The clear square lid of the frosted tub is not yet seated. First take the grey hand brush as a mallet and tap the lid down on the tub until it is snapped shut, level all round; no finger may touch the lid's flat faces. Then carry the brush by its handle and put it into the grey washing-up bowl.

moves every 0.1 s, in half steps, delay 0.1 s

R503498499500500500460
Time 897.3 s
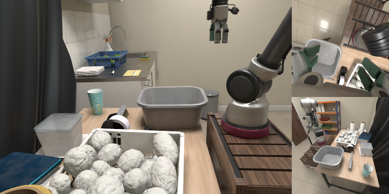C519 R580526498501600500491500400112

R480506500500506500460
R446518502501518503460
R418530506501528503500
R400536506499534502500
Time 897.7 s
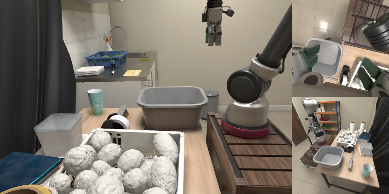C519 R570530499501600500479500402098

R391540507499536502460
R389540506500536504482
R390540504500536504500
R390540504500536504500
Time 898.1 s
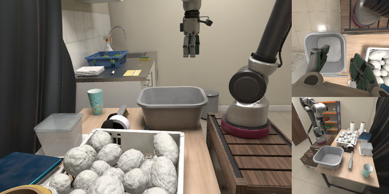C519 R547539500501600500454501411072

R391540507498536504500
R391538507498536504500
R392538505501536503500
R390538504501536503500
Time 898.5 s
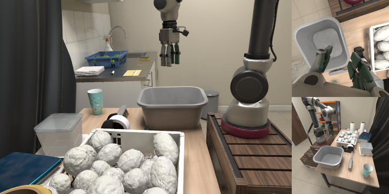C519 R523548502501600500432501427056

R389540506500536504500
R389540506500536504500
R389540506499532502500
R391542507499528502500
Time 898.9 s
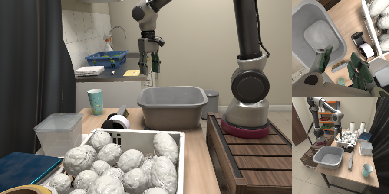C519 R502556503501600500417501444056

R394546506501528503500
R395548504501530503500
R396552505501532503500
R398556506500536504500
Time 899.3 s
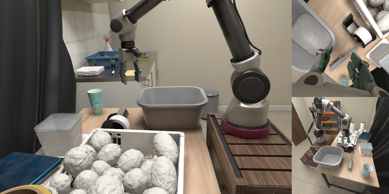C519 R476568504502600500406501466056

R407564505500540504500
R416572505499546502500
R438570504499546502500
R466560502501540503500
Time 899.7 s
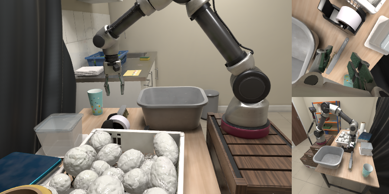C519 R459584505501600500400501497056

R487536499501526503500
R496514498501512503500
hold
hold
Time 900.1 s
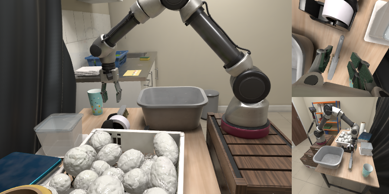C519 R457589505500600500400500510056

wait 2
R503496499
R503494497
R503494497
hold
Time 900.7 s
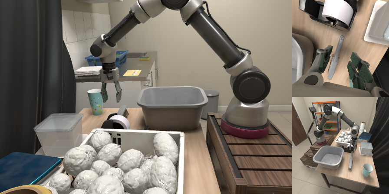C519 R457588505500600500400500509056

R503496499
hold
R503504499
R505532498
R508564497
R508588497
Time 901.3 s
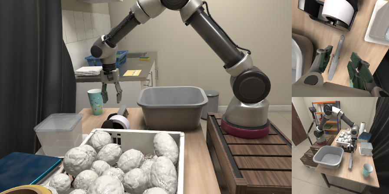C519 R457591505500600500400500509056

R508596497
R506590496
R503574497
R503554499
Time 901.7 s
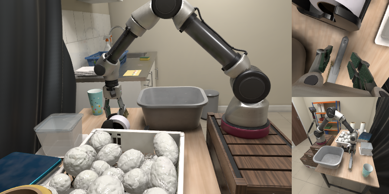C519 R459613505500600500400500509056

R503534499
R501516498
hold
hold
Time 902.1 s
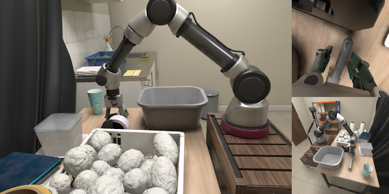C519 R459620505500600500400500509056

R503496499500500500460
R503496499500500500460
R501496498500500500460
R501496498500500500460
R501496498500500500467
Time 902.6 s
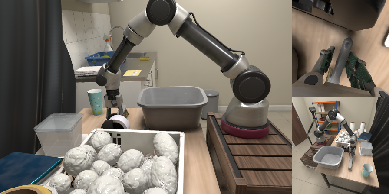C519 R459620505500600500400500509032

R503496499
hold
hold
hold
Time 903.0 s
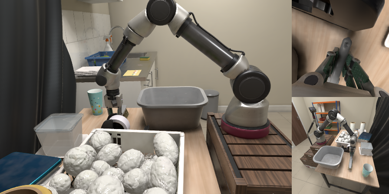C519 R459620505500600500400500509021

hold
R503458499
R501418498
R496388500497502501500
R491380500493504501500
R485374504486508502500
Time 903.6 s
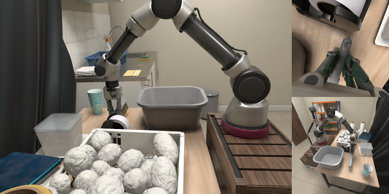C519 R458604505500600497401500511021

R477374507479512501500
R474378508477514502500
R473378505476514504500
R471378502474516508500
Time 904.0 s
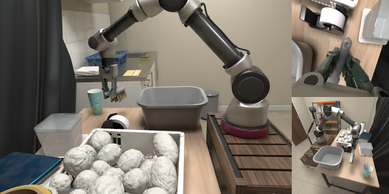C519 R454582506497599484402500519021

R464380497472518509500
R458386487466520511500
R448394478461522513500
R443408471458524518500
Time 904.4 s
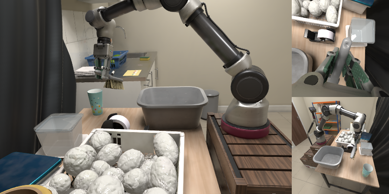C519 R446557505488593464405500533021

R439420470457526522500
R436430472458528524500
R434436480460528525500
R434442489461528528500
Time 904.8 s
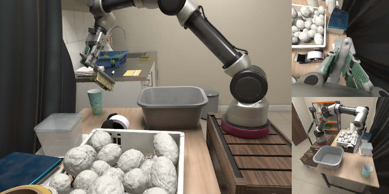C519 R430539499463571440415500552021

R435448496462528531500
R436456501463530531500
R433464502465530532500
R435474503467530533500
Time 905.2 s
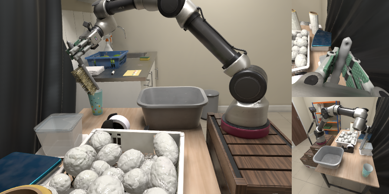C519 R416530499437542434427500569021

R437484504469528534500
R448496507472528538500
R463514509474528537500
R477534507483520523500
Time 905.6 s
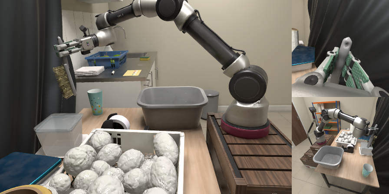C519 R404528500420513441441499580021

R483548499
R492534494
R500510496500500500500
hold
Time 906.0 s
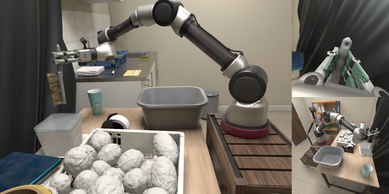C519 R400537500415500448448500585021

hold
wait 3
R500494496
hold
hold
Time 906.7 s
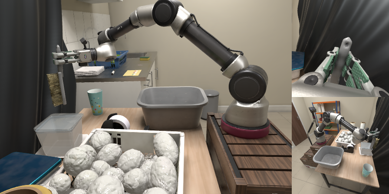C519 R400537500415500448448500585021

hold
R501522503
R500550504
R498560504499500502500
R501548498
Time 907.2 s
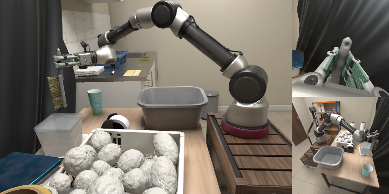C519 R399543501415500448448500585021

R502532490
R501516483
R500504480
R502498481
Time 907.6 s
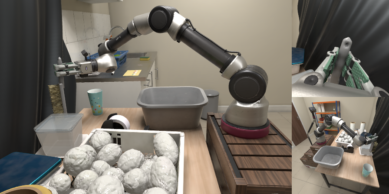C519 R399551499415500448448500585021

R504494482
R501490483
R501470489
R503446493
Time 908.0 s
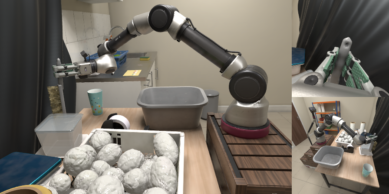C519 R399551496414500448448500586021

R509434491
R513440482
R532460455
R553480428
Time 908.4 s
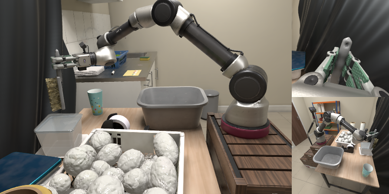C519 R401539493415500448448500585021

R565492413
R566496409
R569498409
R570496407
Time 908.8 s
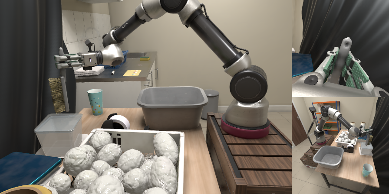C519 R414538475414500449449500586021

R567496408
R566498409
R565500411
R560504418
